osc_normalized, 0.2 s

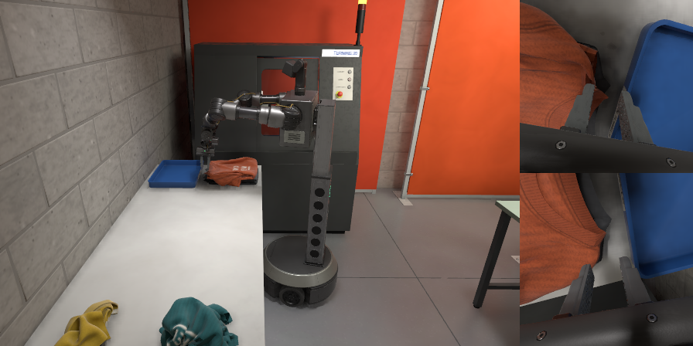R 662 -51 119, 10 3 -99, 97 24 10, 32. L 609 154 118, 10 3 -99, 96 25 10, 30. Base. Camera -221 2066 934, 22 -90 -39, -97 -24 1

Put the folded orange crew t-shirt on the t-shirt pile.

[-0.077, -0.030, 0.114, -0.016, 0.030, 0.001, -0.31, -0.093, 0.026, 0.112, -0.001, 0.026, -0.001, -0.28, 0.000, 0.000, 0.000]
